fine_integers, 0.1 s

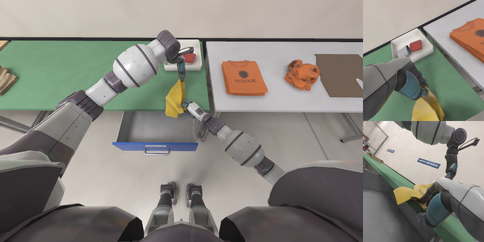R 563 -28 801, 52 43 -73, 57 47 68, 29, tips 22 35 152, 30 84 154, 6 85 154. L 706 -6 948, -26 -17 -95, -96 6 26, 0, tips 22 -47 154, 30 -62 155, 6 -61 153. Base. Head 0 63. Camera 110 0 1514, 45 0 -89, 0 -100 0
56295,-2753,80099,11366,24130,9444,2899,2205,3548,15207,2952,8441,15413,578,8531,15402,70620,-610,94828,19669,-20348,-904,0,2155,-4675,15404,3002,-6227,15483,579,-6108,15315,0,0,0,8,10986

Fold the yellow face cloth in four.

56131,-2945,80088,11385,24167,9388,2322,2244,4133,15125,2951,7820,15334,577,8326,15409,70641,-621,94867,19670,-20348,-908,23,2589,-8353,13799,2815,-3775,14327,710,-5162,14896,7,-1,-1,5,10986
